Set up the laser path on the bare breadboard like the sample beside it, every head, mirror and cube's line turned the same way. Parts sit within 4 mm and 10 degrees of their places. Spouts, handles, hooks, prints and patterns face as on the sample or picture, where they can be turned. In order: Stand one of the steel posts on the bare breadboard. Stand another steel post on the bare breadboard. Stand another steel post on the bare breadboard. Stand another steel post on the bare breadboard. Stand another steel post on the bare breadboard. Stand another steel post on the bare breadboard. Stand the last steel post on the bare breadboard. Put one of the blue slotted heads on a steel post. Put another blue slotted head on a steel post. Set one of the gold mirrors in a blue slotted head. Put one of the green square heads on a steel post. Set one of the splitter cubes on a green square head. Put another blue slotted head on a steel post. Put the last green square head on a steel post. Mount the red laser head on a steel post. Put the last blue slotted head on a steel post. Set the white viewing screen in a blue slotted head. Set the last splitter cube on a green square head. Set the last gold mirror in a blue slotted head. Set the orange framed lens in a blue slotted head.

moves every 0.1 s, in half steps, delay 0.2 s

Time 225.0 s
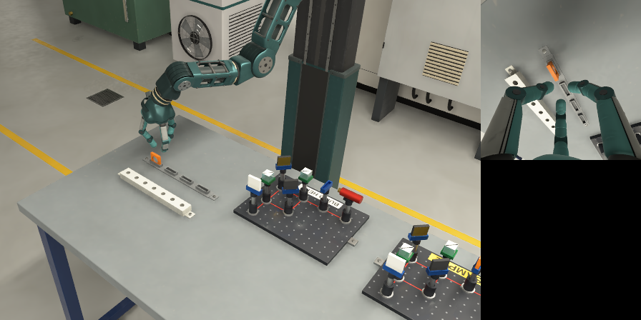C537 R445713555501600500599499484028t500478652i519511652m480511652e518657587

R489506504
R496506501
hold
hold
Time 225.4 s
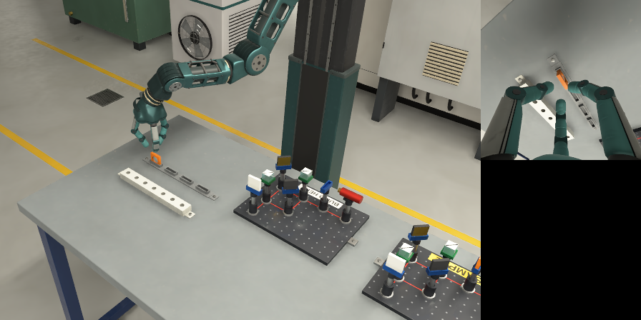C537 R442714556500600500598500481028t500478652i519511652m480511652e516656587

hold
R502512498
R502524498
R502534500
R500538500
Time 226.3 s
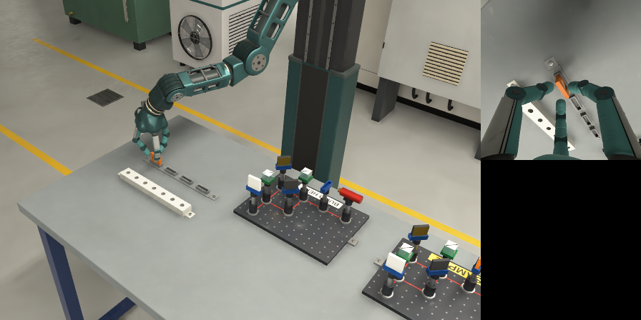C537 R442723556500600500598500482028t500478652i519511652m480511652e515655586

hold
hold
Rt500504500i497498500m504498500
hold
Rt500504500i496498500m504498500
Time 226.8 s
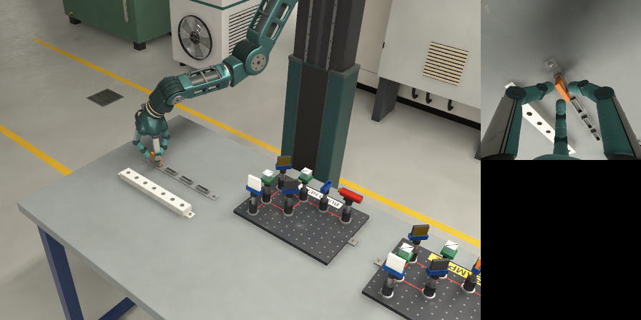C537 R442724556500600500598500482027t500478652i519511652m481511652e515655586

Rt500504500i496498500m504498500
Rt500504500i496498500m504498500
Rt500504500i496498500m504498500
Rt500504500i496498500m504498500
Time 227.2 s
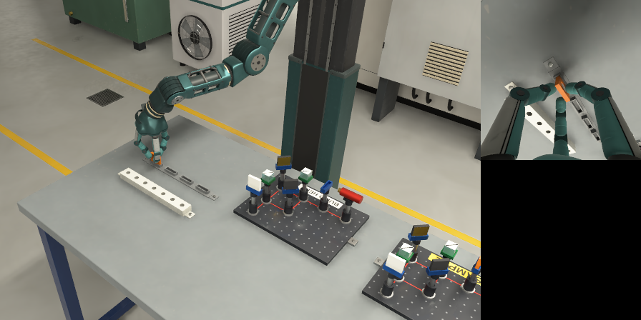C537 R442724556500600500598500482016t500484652i514508652m486508652e515655586

Rt500504500i498499500m504498500
Rt500499500i501500500m505497500
Rt500499500m505497500
Rm506497500
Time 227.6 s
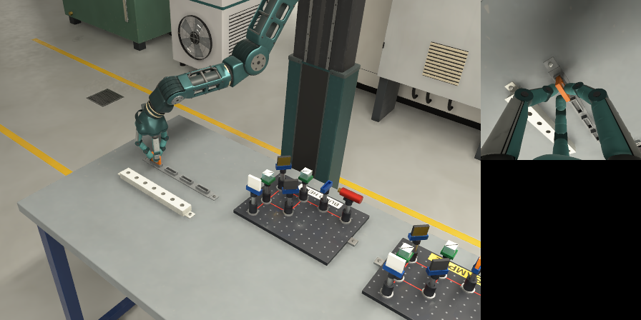C537 R442724556500600500598500482011t500487653i514508653m489506653e515655586

Rt500503499i495497498m503498498
Rt500506497i491495496m506496495
Rt500506498
hold
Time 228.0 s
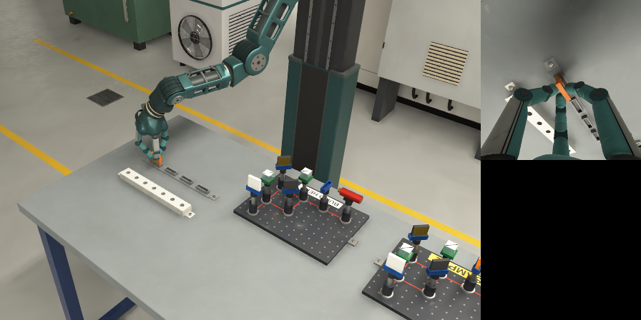C537 R442724556500600500598500482008t500488652i514508653m492505653e515655586

hold
R500492500t500502499
R500480500
R505466497500496500500
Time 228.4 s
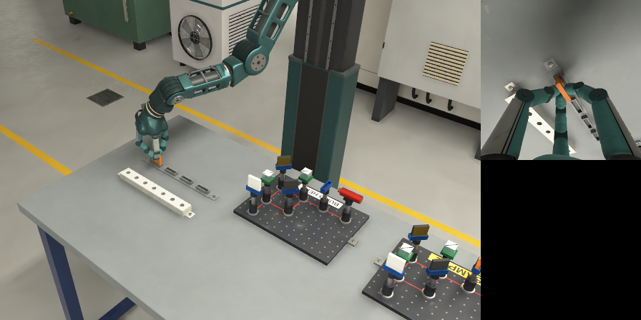C537 R442723556500600500598500482006t500490651i513508653m492504652e515655586

R516454491500492500500
R537454479500486500500
R560462465502476500500
R578470454502468498500
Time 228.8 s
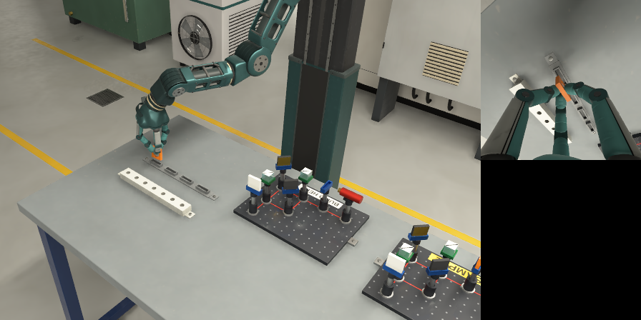C537 R445715554499600500599501487006t500490651i513508653m493504652e519657587

R587472450502464498500
R592472449500464500500
R592472449500464500500
R593472451500464498500
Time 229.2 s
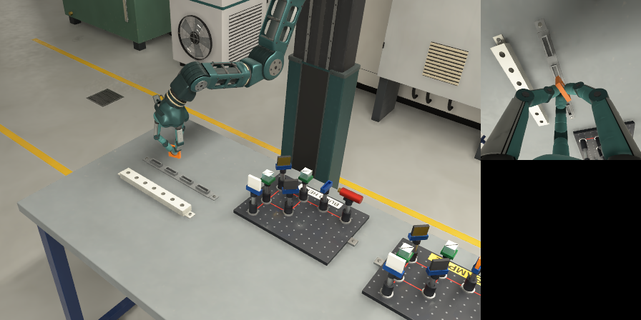C537 R463709544499600501599501512006t500490651i513508653m493504652e530661589

R593472451500464498500
R593474451500464498500
R593474451500466500500
R595472453502466500500
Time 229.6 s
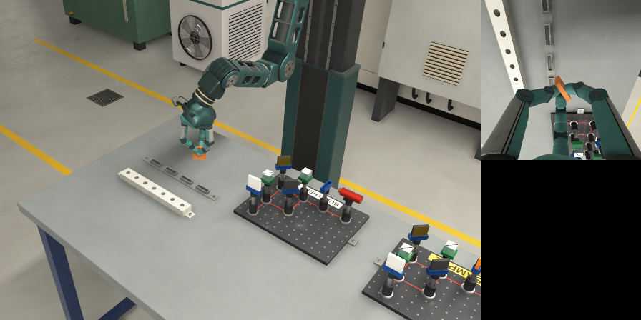C537 R483703533499600501593501538006t500490651i513508653m493504652e538663590

R595472453502466498500
R594474455500466498500
R594474455500466498500
R596476458500466498500
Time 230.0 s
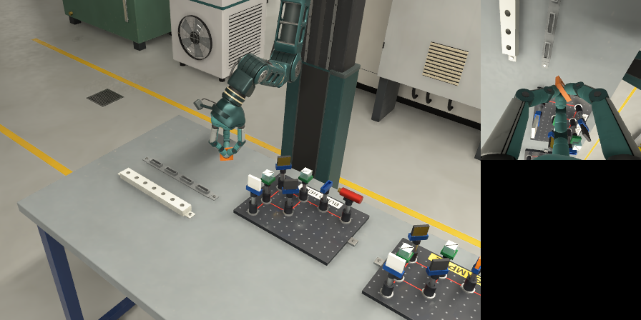C537 R503697524498600502581501559006t500490651i513508653m493504652e543664590

R598478458500466498500
R600484458502466498500
R602492459502466498500
R601500461502466498500
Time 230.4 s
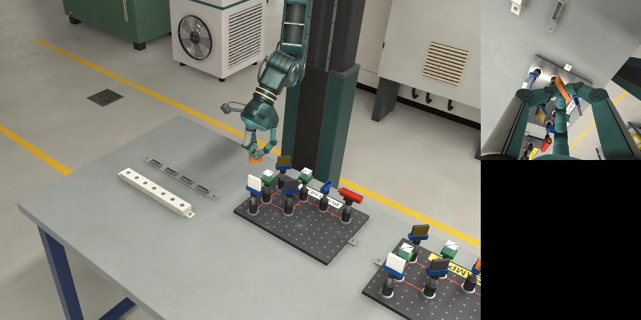C537 R524692515497600502563500577006t500490651i513508653m493504652e547663586

R601500463500466498500
R601500463500466498500
R603500465500466498500
R596500468500468498500
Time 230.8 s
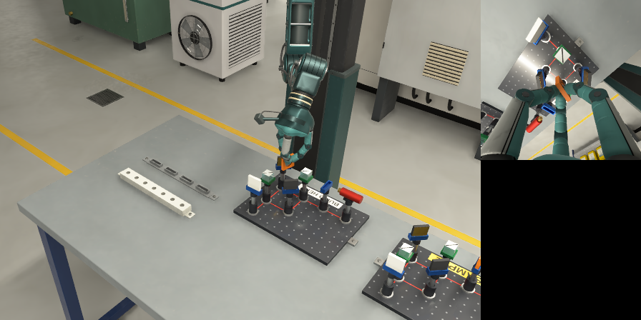C537 R545692507497600503542499591006t500490651i513508653m493504652e552662582

R587500472500470498500
R568510477500476498500
R545524486500486498500
R526530493500492500500
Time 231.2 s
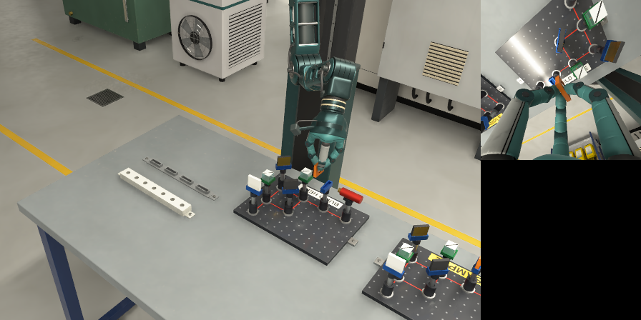C537 R564693502496600503522498598006t500490651i513508653m493504652e557660577

R511526498
R500516500
hold
R498502500
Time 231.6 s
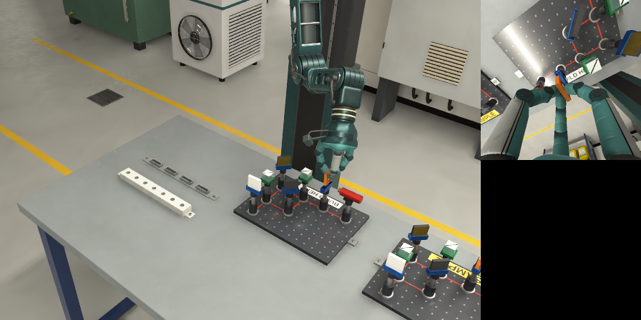C537 R567698501496600503518498598006t500490651i513508653m493504652e558660577

R500500500
hold
R500500500
R502502500499502504500
R502504500498502508500
R502504500500504510500
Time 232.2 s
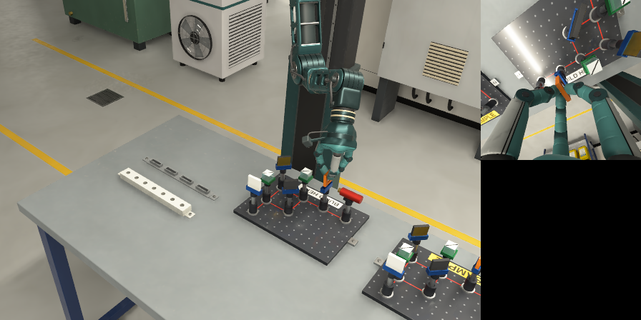C537 R567699501496600503518498598006t500490651i513508653m493504652e558660578

R502506500500502508500
R502508500
R500512500
R500512500
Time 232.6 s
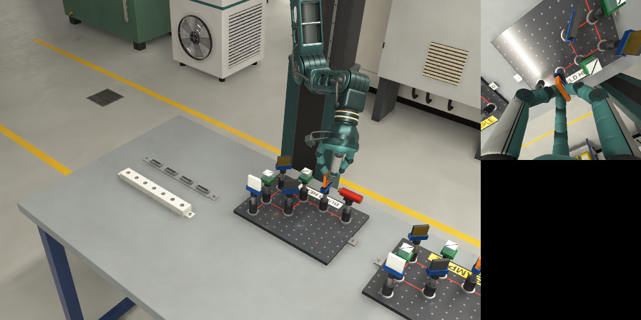C537 R567700501490599503520499598006t500490651i513508653m493504652e559660578

R500512502
R500512502
R500510500
hold
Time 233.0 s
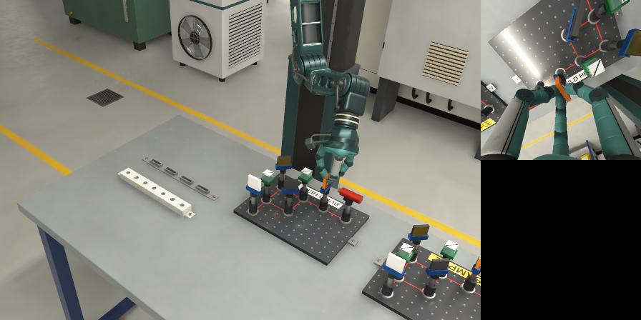C537 R567702501490599503520499598006t500490651i513508653m493504652e559661578

hold
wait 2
Rt500498500i496498498m501500499
R500500500t500484502i509505500m487508502
Rt500470502i523513500m476514502
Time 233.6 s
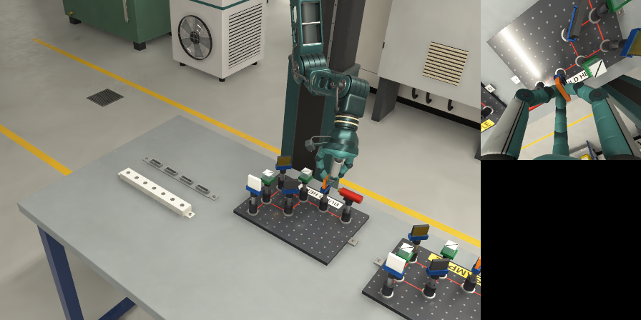C537 R567703501490599503520499598006t500490651i513508653m493504651e559660578

R500498500t500468501i526515500m472516501
Rt500477500i521512500m475514500
R500494500
R500484500
